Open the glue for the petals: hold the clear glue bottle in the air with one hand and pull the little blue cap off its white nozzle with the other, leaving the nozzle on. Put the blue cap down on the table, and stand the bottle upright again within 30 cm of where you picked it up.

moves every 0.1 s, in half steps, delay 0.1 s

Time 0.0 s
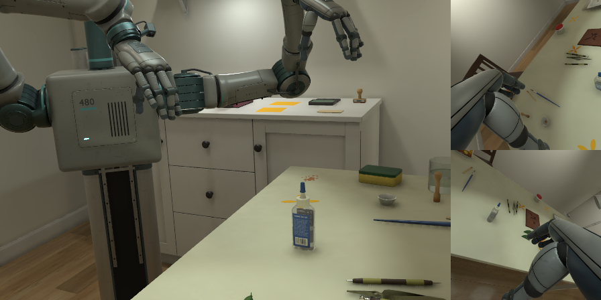C514 R465533470501600500570500429093t515490622i521603619m504605623r487605619l472601598e361477501 L551516500500600500430500571093t515510622i521397619m504395623r487394619l472398598e540534575

hold
Rm500499500
Ri498500500m500485501r500493502l500498501
Ri496500500m500461494r500464501l501481507
Ri495500500m501442477r501442485l504457503
Rm502449466r503439464l509440482
Rm502471471r504462462l509452467
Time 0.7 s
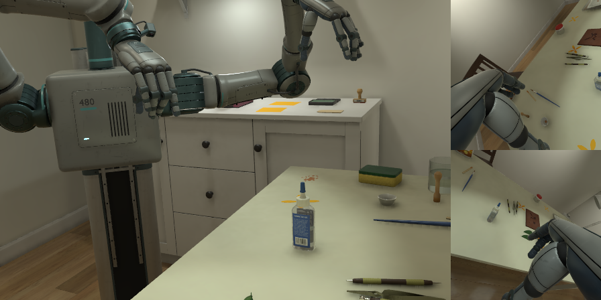C514 R465533470501600500570500429074t515490622i517603619m505555611r487558615l474570605e361477501 L551516500500600500430500571093t515510622i521397619m504395623r487394619l472398598e540534575

Rm501490484r503484472
Rm501497493r501497491l502495487
Rr500499497l502499498
Rr500499498l501499498
Rr500499496 Li501500500r500508502l500502501
Li502500500m501500500r500536501l501519507
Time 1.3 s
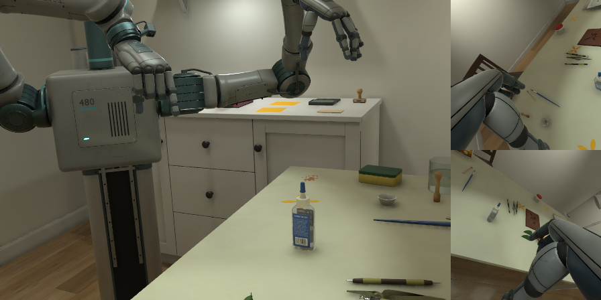C514 R465533470501600500570500429065t515490622i516603619m507536587r491532581l481533574e361477501 L551516500500600500430500571093t515510622i521397619m504395623r487394619l472398598e540534575

Rr500500498l501500498 Li502500500m502500500r501558485l504543503
Rl501500499 Lr503560464l509560482
Lr504538462l509548467
Lr503516473
Lr501504488l502505487
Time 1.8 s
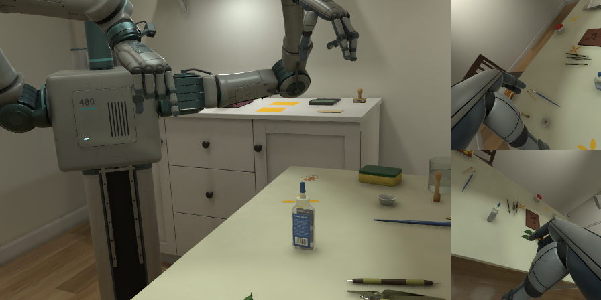C514 R465533470501600500570500429065t515490622i516603619m507536587r491531578l481532571e361477501 L551516500500600500430500571093t515510622i523397619m506395623r491466587l480464581e540534575

Rt500501500i500499500 Lt500499500i500501500m500501500r500501494l502502494
Rt500512500i499489503 L500504494503504503500t500488500i500511503m500512500
Rt500512500i499490503 L500512485506512507500
Rt500511500 L501520473509520512500t500489500m500511500
Rt500512500i500490502 L501526463510526516500t500488500i500512502m500511500
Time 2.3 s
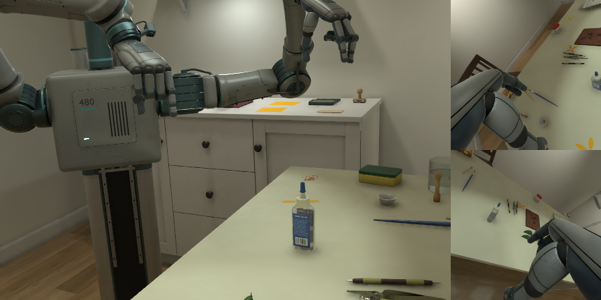C514 R465533470501600500570500429052t515499622i515595621m507536587r491531578l481532571e361477501 L551517499497600502433497574081t515501622i523405621m506404623r491468579l482468571e541534574

Rt500511500i500489502 L500532457511528520500t500489500i500511501m500512500
Rt500509500i500488501 L500532459511528520500t500491500m500511500
Rt500506500i500487501 L500534457509530520500t500494500i500504500m500505500
Rt500505500i500489500 L498536457505530521500t500498500i500499500m500501500
Rt500504500i500492500 L498538457503528522500t500497499i500505500m500505499r500501498l501500499
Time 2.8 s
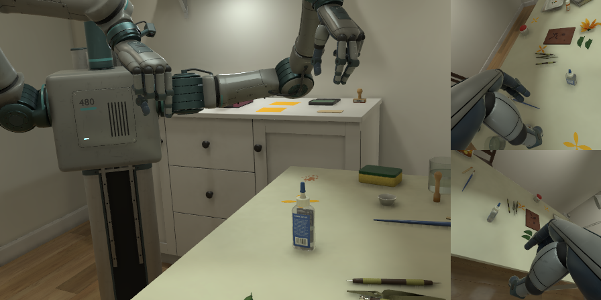C514 R465533470501600500570500429030t515513622i515579623m507536586r491531578l481532571e361477501 L550525488482597515457478587053t515487622i523418623m506419623r491468579l482468571e542533565

Rt500505500 L495540456504530524500t500500499i500503500m501501500r500500499l501500500
Rt500507500 L495540456502528524500t500497499i500502500m500504499r500500499
Rt500500499i500495499 L495542454500526527500t501484497i500507499m500508498r500501496l501500498
Rt501511497i502484497m500499497r500499497l501499498 L493546454497524528500t500497500i500502500m500502500r500500499l500499500
Rt500504499i500496499m499500500r500500499l501500500 L492550452495524528500t500504501i500499500m500496501r500500501
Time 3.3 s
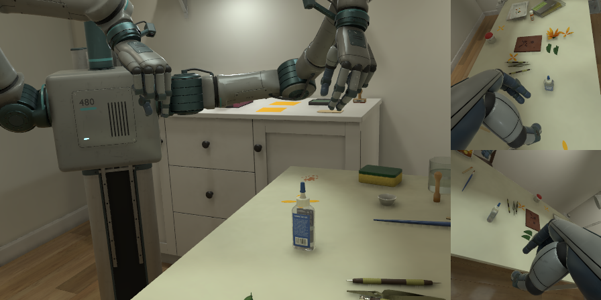C514 R465533470501600500570500429017t515520622i515568623m507536586r491531578l481532571e361477501 L548537475464590526491469595037t516477620i523424623m506426622r491469577l482468569e542534555

Rt501513497i501491498m500499498r500500497l501500498 L493550454493522529500
Rt501518495i502487496m500498496r500499496l502499496 L493552454493520531500
Rt500501500i500504501m500500501r500500501l500500501 L494558452489516532500
Rt499491503i498515503m500501503 L494562450487514532500
Rt499487504m500502504l500501502 L494566450485510533500r500500499
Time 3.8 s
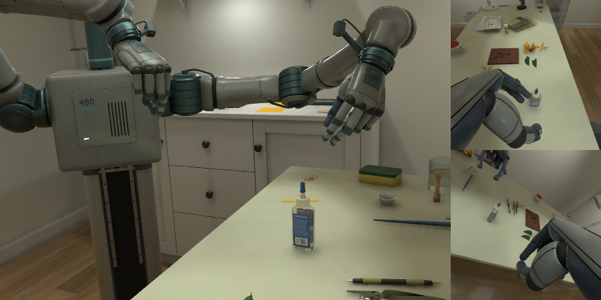C514 R465533470501600500570500429000t516537618i517554620m506534583r492530575l482531567e361477501 L545550464448580529515476596048t515484622i523421623m506421623r491469579l482467570e541537546

Ri499508501l500501502 L496570451484506533500
L498568457485502531500
L499562463486498526500
L501548473490496519500
Rl501500500 L501536481493496512500
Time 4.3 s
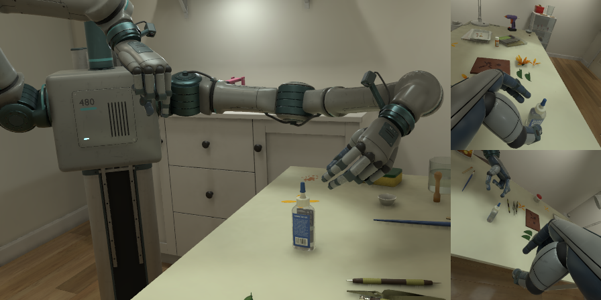C514 R465533469501600500570500429015t515524622i515571623m506536587r491531578l481532571e361477501 L543569451426564521524496597049t515485622i523421623m506421623r491469578l482467570e538547534

L500520490495498505500
L499510496497498503500
hold
hold
L500500500
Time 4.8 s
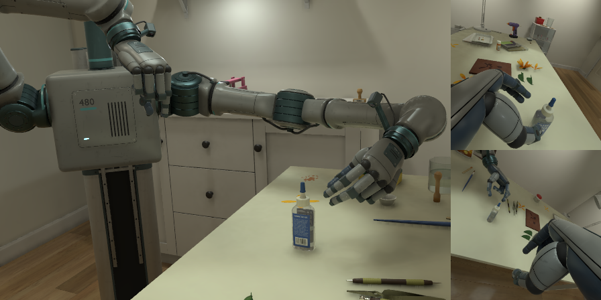C514 R465533470501600500570500429015t515524622i515571623m506536587r491531578l482532570e361477501 L543573449423561518523500597049t515485622i523421623m506421623r491469578l482467570e537549533

L490510500
L478522501
L464536505e513502534
L456544505
L458542504500500500500
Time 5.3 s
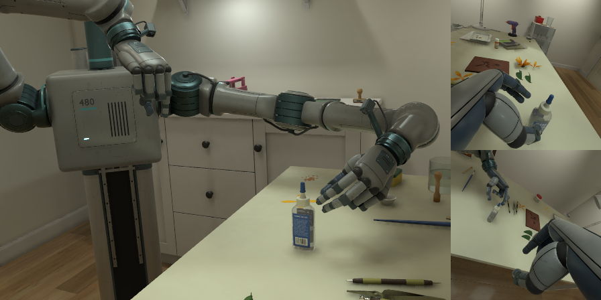C514 R465533470501600500570500429015t515524622i515571623m506536587r491531578l482532570e361477501 L538577449423562518523500597049t515485622i523421623m506421623r491469578l482467570e538550538

L466534502
L476526502
L484518502
hold
L498502500
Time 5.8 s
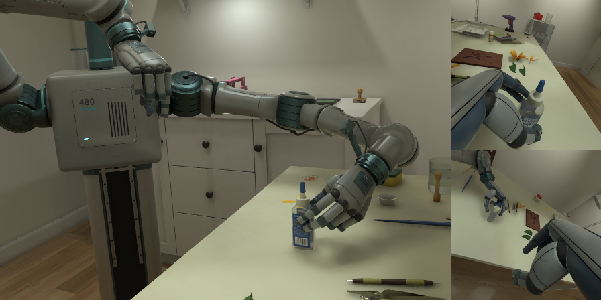C514 R465533470501600500570500429015t515524622i515571623m506536587r491531578l482532570e361477501 L530586450423561518523500597049t515485622i523421623m506421623r491469578l482467570e540551543

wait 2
Lt500495500i500505500m500505500
hold
Li500505500m500505500
Li500505500m500505500
Lt500497500i500505500m500505500
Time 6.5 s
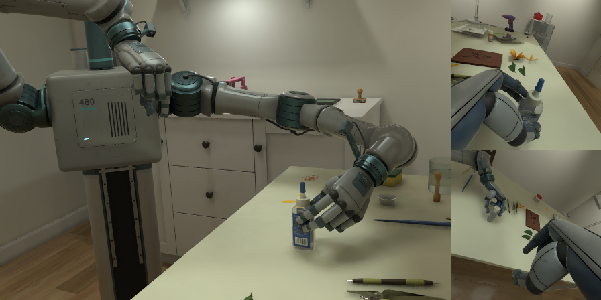C514 R465533470501600500570500429015t515524622i515571623m506536587r491531578l482532570e361477501 L530586450423562518523500597039t515480622i523427623m506426623r491469578l482467570e540551544

Lt500497500i500505500m500505500
Lt500496500i500505500m500505500
Lt499496500i500505500m500505500
Lt499495500i500505500m500505500
Lt500495500i500505500m500501500
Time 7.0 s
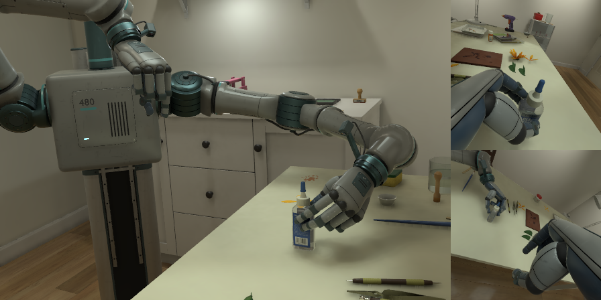C514 R465533470501600500570500429015t515524622i515571623m506536587r491531578l482532570e361477501 L530586450423562518523500597028t515476622i523434623m506433623r491469578l482467570e540551544

Lt500500499
Lt501488497i499506499m500506498r500501498l501501500
Lt502476492i499510497m500512495r500501496l501501497
Lt503468487i498514496m499515493l502501496
Lr500501496
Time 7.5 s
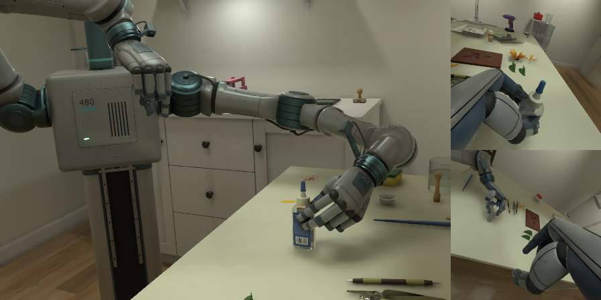C514 R465533470501600500570500429015t515524622i515571623m506536587r491531578l482532570e361477501 L530586450423562518523500597024t515475622i523437623m506435623r491469577l482468569e540551544

Lt503469487i498514496m499515494r500501496l502500496
Lt503470488i498515496r500501496l501501496
Lr500501496l501501496
Lr500501496l501501496
R506502500501504498500 L500494500r500501496l501500496
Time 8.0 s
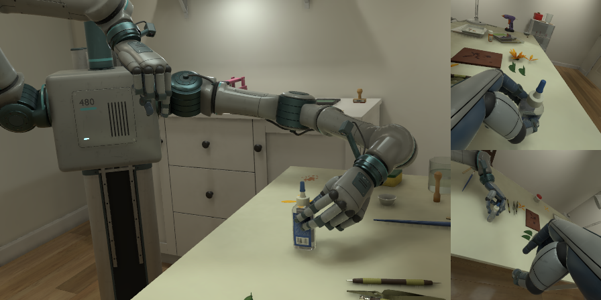C514 R465533470501600500570500429015t515524622i515571623m506536587r491531578l482532570e361477501 L530586450423561518523500597022t515474622i524438623m506436623r492471572l483469562e540551544

R518504500503510495500 L500482500r500501496
R535506500504516491500 L497468503500498500500t503469487r500500496l500500498
R548508500505522486500 L491454506502496500500r500500496
R554510501506526484500 L485452514502494500500
R554510501508528484500 L474458521500492500500
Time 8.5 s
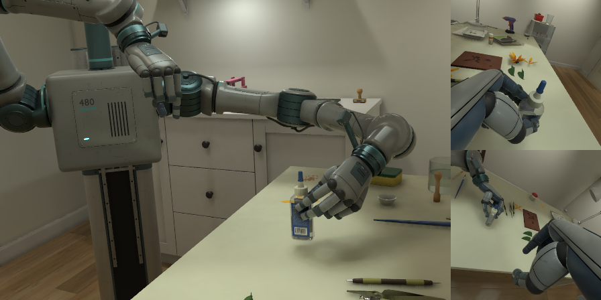C514 R472535470508600503561498421015t515524622i515571623m506536587r491531578l482532570e367477501 L529579450423562517521500598022t515474622i524438623m506436623r492472567l483470557e541549546

R556510500508528484500 L466470527500490500500r500500497l500499500
R558510500506526484500e555498513 L460480531500490502500
R556510500506526484500e556500517 L457488533500490502500
R554512501506528484500 L457492533500490500500
R551516500506528484500 L455494534502490500500
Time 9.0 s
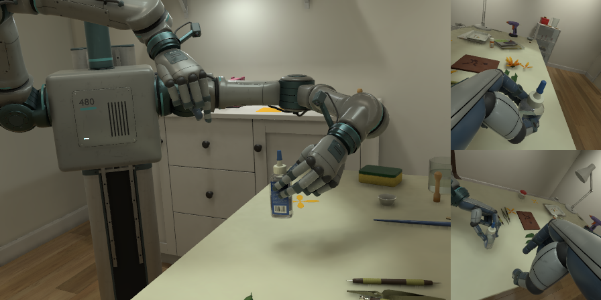C514 R490538470525597507537497407015t515524622i515571623m506536587r491531578l482532570e384477505 L519572458422561509511499599022t515474622i524438623m506436623r492472564l483469556e542539564

R551520500506528484500 L455494536502490501500
R546526501506524484500 L461494533500492502500
R533530502505520486500 L466494527500494500500
R518530500504516491500e522510499 L472496519500494500500
R506526499500508494500e510510489 L481496513
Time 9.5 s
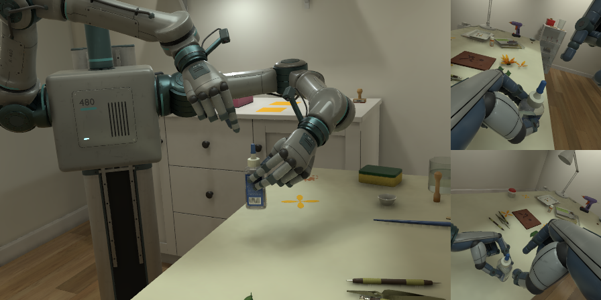C514 R502544470538592505515500401015t515524622i515571623m506536587r491531578l482532570e395480506 L508570466421561504504499600022t515474622i524438623m506436623r492472564l483469556e540532576

R502518500e501508489 L490498509500498500500
R500508500500500500500
hold
R500500502
hold
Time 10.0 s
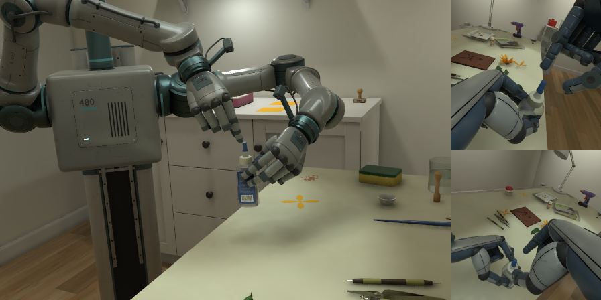C514 R502547470540592505512500401015t515524622i515571623m506536587r491531578l482532570e396481505 L506570468421561502502499600022t515474622i524438623m506436623r492472564l483469556e540531577

R502502500
R508508500
R513514501
R513520501
R509522502
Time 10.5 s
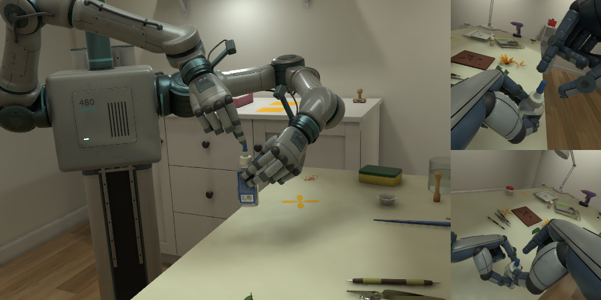C514 R504549470540592505512500401015t515524622i515571623m506536587r491531578l482532570e397482505 L506570468421561502502499600022t515474622i524438623m506436623r492472564l483469556e540531577

R504518501
R500510500e502506491
hold
hold
hold
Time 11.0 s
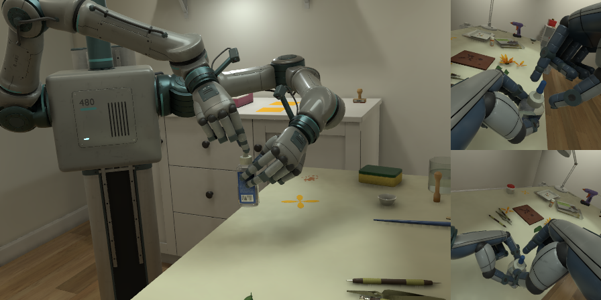C514 R505553470540592505512500401015t515524622i515571623m506536587r491531578l482532570e399484503 L506570468421561502502499600022t515474622i524438623m506436623r492472564l483469556e540531577

Rt500505500i500494499
hold
Rt500505500i500496500
Rt500504500 Lt502469487m500514495
Rt500504500
Rt500504500i501497500
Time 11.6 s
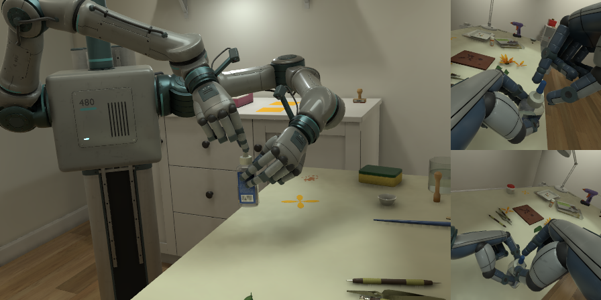C514 R505553470540592505512500401006t515530622i515566623m506536587r491531578l482532570e399484503 L506570468421561502502499600022t515474622i524438623m506436623r492472564l483469556e540531577

Rt500504500i501495499
Rt500504500
Rt500504500
Rt499504500i499503501
Rt499504500i499504501
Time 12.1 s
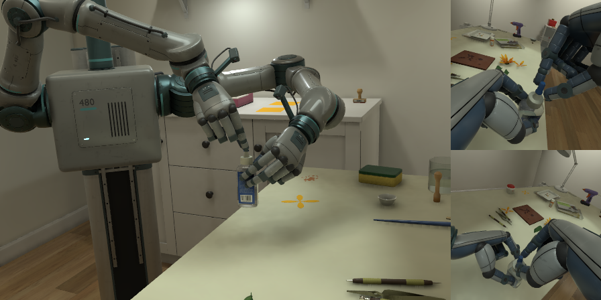C514 R505553470540592505512500401000t515536622i516561622m506536587r491531578l482532570e399484503 L506570468421561502502499600022t514474622i524438623m507436623r492472564l483469556e540531577

Rt500504500i500502501
Rt500504500i500498500
Rt500500499i500496500
Rt500500499i500495499
Ri501495499
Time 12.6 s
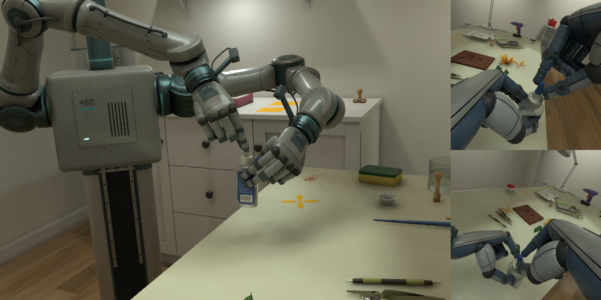C514 R505553470540592505512500401000t515539622i516562622m506537587r491531578l482532570e399484503 L506570468421561502502499600022t514474622i524438623m507436623r492472564l483469556e540531577

Rt500499500
Ri500501500
Rt501510496i501493498m500499498r500500498l501500499 Lt505469487m499515493
Rt502515494i502487496m500498496r500499496l501499496
Rm500498496l502499496
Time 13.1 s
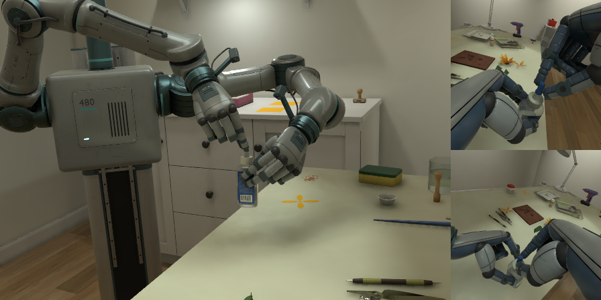C514 R505553470540592505512500401000t515538621i516559621m506536587r491531578l482532570e399484503 L506570468421561502502499600022t514474622i524438623m507436623r492472564l483469556e540531577

Rm500498496r500499496l502499496
Rt502512495i502489496m500498496r500499496l502500496
Rt502513495i502488496m500498496r500499496l501499496
Rt502514495i502487496m500498496r500499496l501499496
Rt502515494m501498496r500499496l500499496
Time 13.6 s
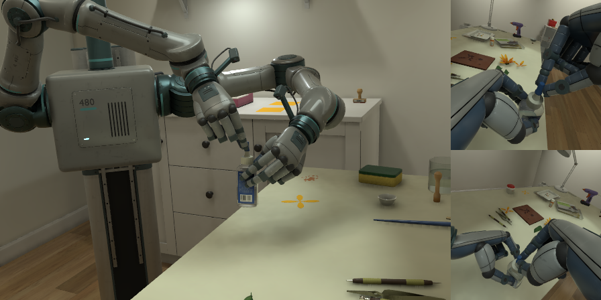C514 R505553470540592505512500401000t515541621i517556621m506535583r492529572l484530563e399484503 L506570468421561502502499600022t515474622i524438623m507436623r492472564l483469556e540531577

Rt503516493i503484494m501499496r500499496
Rt503520492i503483493m501499496r500499496
Rm500499496r500499496l500501499
Rt502518493i502485494m500499496r500500496
Rt501513495i499490496m500499496l501501499
